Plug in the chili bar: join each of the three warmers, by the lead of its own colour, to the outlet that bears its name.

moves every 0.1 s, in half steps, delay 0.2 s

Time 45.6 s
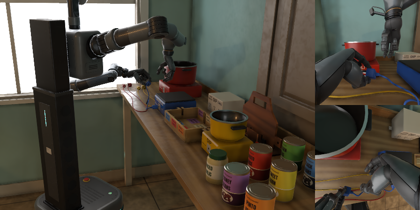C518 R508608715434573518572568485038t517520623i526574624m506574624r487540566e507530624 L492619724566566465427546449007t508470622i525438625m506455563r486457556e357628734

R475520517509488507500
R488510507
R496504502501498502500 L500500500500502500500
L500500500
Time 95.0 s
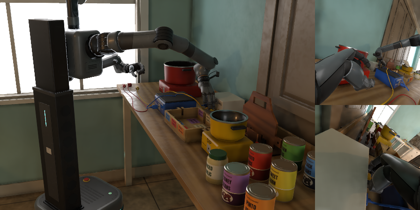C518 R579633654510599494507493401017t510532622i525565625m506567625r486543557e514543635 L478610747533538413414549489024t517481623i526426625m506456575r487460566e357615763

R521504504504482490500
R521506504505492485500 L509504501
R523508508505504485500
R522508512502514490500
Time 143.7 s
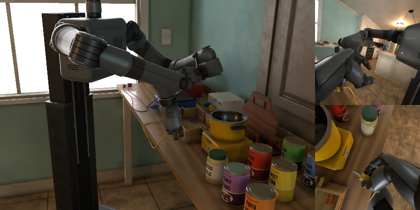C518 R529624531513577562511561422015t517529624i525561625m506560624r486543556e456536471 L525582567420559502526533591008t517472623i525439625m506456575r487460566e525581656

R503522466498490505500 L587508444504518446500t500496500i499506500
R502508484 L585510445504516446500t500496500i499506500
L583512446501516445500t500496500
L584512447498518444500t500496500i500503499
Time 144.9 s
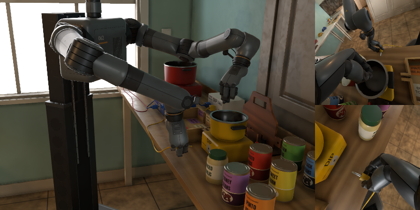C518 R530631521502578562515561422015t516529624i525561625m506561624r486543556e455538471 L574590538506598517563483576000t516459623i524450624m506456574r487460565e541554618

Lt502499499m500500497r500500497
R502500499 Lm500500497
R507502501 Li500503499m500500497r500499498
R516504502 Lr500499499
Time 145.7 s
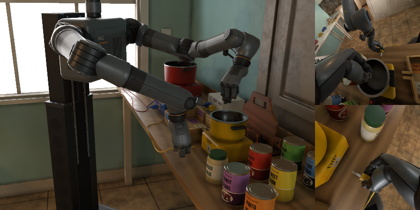C518 R534632521502578562516561423015t516529624i525561625m506561624r486543556e460541473 L574590538507598516563483576000t516460623i524450625m506456568r487459560e541554619

R535508507
R525504507
R515500505
R510498502
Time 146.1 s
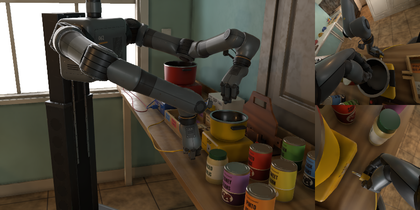C518 R543635523502578562516561423015t516529624i525561625m506561624r486543556e465544477 L575590538507598516563483576000t516460623i524450625m506456569r487459561e541554619

Lt501498499i500502499
hold
hold
R500500500
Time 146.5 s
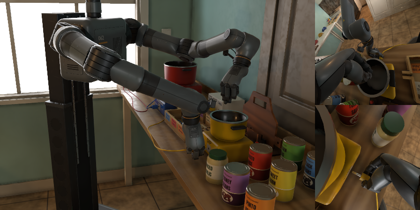C518 R544634523502578562516561423015t516529624i525561625m506561624r486543556e466544478 L575590538507598516563483576000t516460622i524450624m506456569r487459561e541554619

hold
R503500501
R505500502
R509500505500498500500
R513500505 L500500500
R512500504
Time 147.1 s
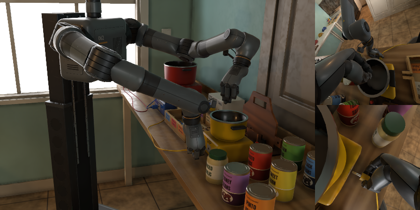C518 R546635524502578562516561423015t516529624i525561625m506561624r486543556e467545478 L575590538507598516563483576000t516460622i524450624m506456569r487459561e541554619

R507500501
R503500501
hold
Lt501497500
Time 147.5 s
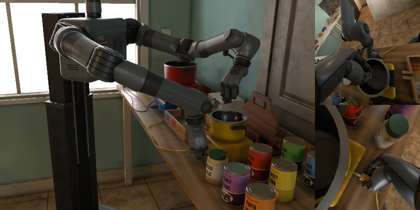C518 R547635524501578562517561423015t516529623i525561625m506561624r486543556e468545479 L575590538507598516563483576000t516460623i524450624m506456569r487459561e541554619

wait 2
R505500502 Li500503499
R510500502
R510500504
R510500504
Rt504524491i499487495m500489495
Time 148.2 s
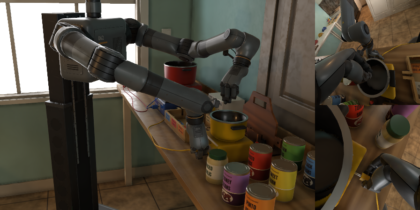C518 R549635524501578562517561423015t516529623i525561625m506561625r486543556e469546480 L574590538507598516563483576000t516460623i524449624m506456569r487459561e541554619

Rt505527489i499485494m500487494
Rt506530488i499484494m500486494
Rt506531487i499483494m500485493
R506500504
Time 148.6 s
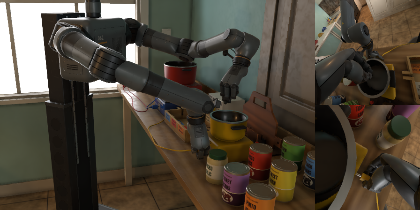C518 R549635524501578562516561423015t515530623i525561625m506561625r486543556e470546481 L574590538507598516563483576000t516460623i524450624m506456569r487459561e541554619

L501508502t501498499
L503516501
L503530501
R505498502 L502544499
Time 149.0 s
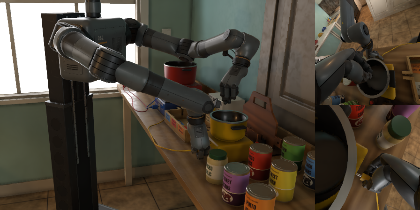C518 R549635524501578562516561423015t515530623i525561625m506561625r486543556e470546481 L574591538507598516563483576000t516460623i524450624m506456569r487459561e541555619

L500554500
L500558500
L500560500
L500562500
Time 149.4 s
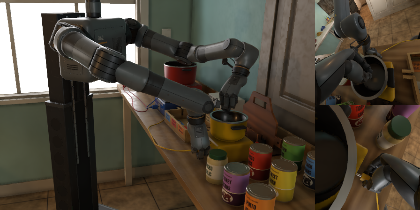C518 R549635524501578562516561423015t515530623i525561625m506561625r486543556e470546481 L574603538507598516563483576000t516460623i524450624m506456569r487459561e539559619

L503556501
R506500504t507531487 L502548499
L500534500
L500522500
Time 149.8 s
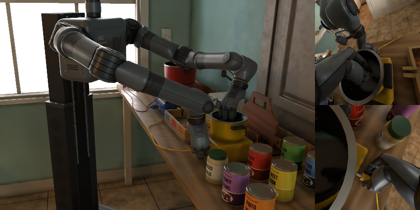C518 R549635524501578562516561423015t515530623i525561625m506561625r486543556e470546481 L574614538507598516563483576000t516460623i524450624m506456569r487459561e537563618

hold
L503504501
hold
hold
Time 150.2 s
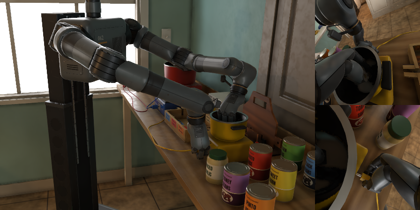C518 R549635524501578562516561423015t515530623i525561625m506561625r486543556e470546481 L574616538507598516563483576000t516460623i524450624m506456569r487459561e537564617

hold
hold
Rt508531487 L503500503
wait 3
L503506501
L503508501
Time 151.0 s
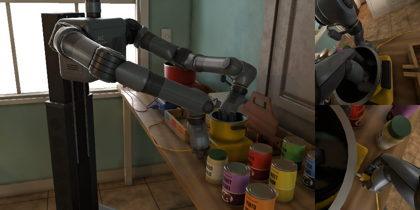C518 R549635524501578562516561423015t516530623i525561625m506561625r486543556e470546481 L574616538507598516563483576000t516460623i524450624m506456569r487459561e537564618

L502514499i500502499
L502516499
L503518501
L503518501
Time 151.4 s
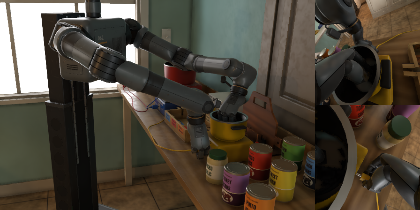C518 R549635524501578562516561423015t516530623i525561625m506561625r486543556e470546481 L574619538507598516563483576000t516460623i524450624m506456569r487459561e536565617

L503516501i500502500
L503518503
Lt501497499
hold
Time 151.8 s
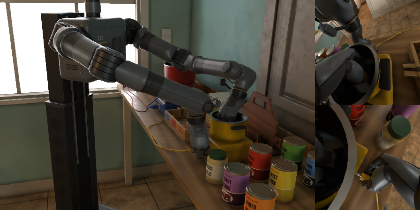C518 R549635525502578562517561423015t517530623i525562625m506561625r486543556e470546481 L574620537507599515563483576000t515462623i523453624m506456569r487459561e536565616

hold
R510500502500502500500 Lt501496499i500498501
R512500504
R518502506500504500500
R520502507500504500500 Li500497501
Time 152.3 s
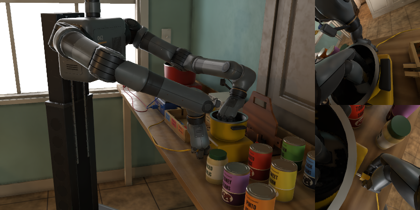C518 R549635525502578562516561422015t516530623i525561625m506561625r486543556e470546481 L574620537507599515563483576000t515463623i523454623m506456569r487459561e536565616

R517502504499504503500 Lt501496499
R515500505500504500500
R515502505 Li500496501
hold
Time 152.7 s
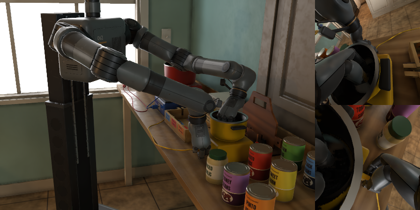C518 R550635525503579562513561422014t516530623i525561625m506561625r486543556e472546482 L574620537507599515563483576000t515463623i523454623m506456569r487459561e536565616

Lt501497498
Lt502489496i500503498
Rt509536483i498480491m500482491 Lt503482493i499510494m500500499r500500499
R516502506500502500500t511545475i498474488m500477487 Lt504479493i499512493m500500497r500500497
R516502506500504500500t511546473
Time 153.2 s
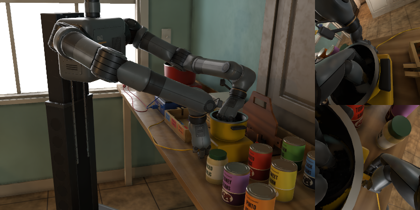C518 R551635525503579562513561422014t516530623i525561625m506561624r486543556e472546482 L574620538507598516563483576000t514462622i523456622m506456568r487459561e536565616

R518502506500504500500i498474488m500476487 Lt505480493i499512493m500500497r500499497
R518502508500504500500 Lm500499498
Rt508546474 Lt506482494m500499498
Ri498473487 Lr500499499
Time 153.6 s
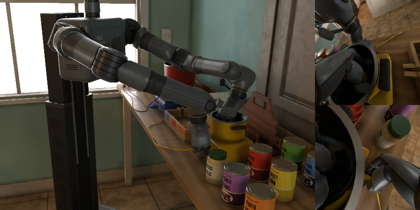C518 R551635525504579561510561421014t515531623i525561625m506561624r486543556e472546483 L574620538508598516563483576000t513459622i523455622m506456565r487458557e536565616

hold
Li499514493
Lt506483494
R518502508
R521502509
R524502510
